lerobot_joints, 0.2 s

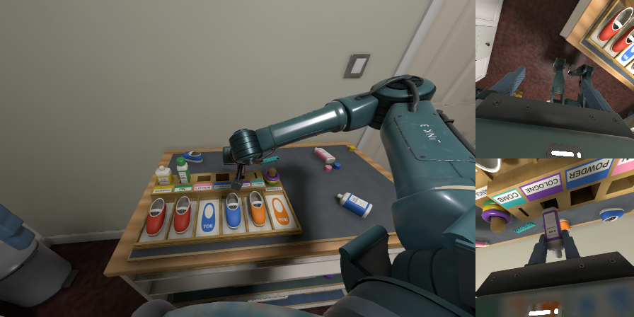R joints 112 47 -118 123 -129 81 -75, 506 -237 130, 64 -28 -71, 39 92 0, 29. L joints 119 61 -88 123 118 -105 66, 330 237 252, 0 0 -100, 0 -100 0, 110. Torso joints 327. Base. Camera 109 -37 461, 73 -35 -59, -43 -90 0
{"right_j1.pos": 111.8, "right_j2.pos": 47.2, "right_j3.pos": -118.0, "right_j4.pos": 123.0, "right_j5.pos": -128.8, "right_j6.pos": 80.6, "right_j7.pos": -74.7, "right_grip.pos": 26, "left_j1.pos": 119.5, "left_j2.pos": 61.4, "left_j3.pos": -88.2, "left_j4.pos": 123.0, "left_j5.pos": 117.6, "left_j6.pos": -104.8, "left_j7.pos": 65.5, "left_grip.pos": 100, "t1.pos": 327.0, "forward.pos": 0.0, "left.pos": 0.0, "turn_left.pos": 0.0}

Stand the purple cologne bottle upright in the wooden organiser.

{"right_j1.pos": 111.2, "right_j2.pos": 47.5, "right_j3.pos": -118.1, "right_j4.pos": 123.2, "right_j5.pos": -129.7, "right_j6.pos": 80.1, "right_j7.pos": -74.3, "right_grip.pos": 20, "left_j1.pos": 119.5, "left_j2.pos": 61.4, "left_j3.pos": -88.2, "left_j4.pos": 123.0, "left_j5.pos": 117.6, "left_j6.pos": -104.8, "left_j7.pos": 65.5, "left_grip.pos": 100, "t1.pos": 327.0, "forward.pos": -0.1, "left.pos": 0.0, "turn_left.pos": 0.0}
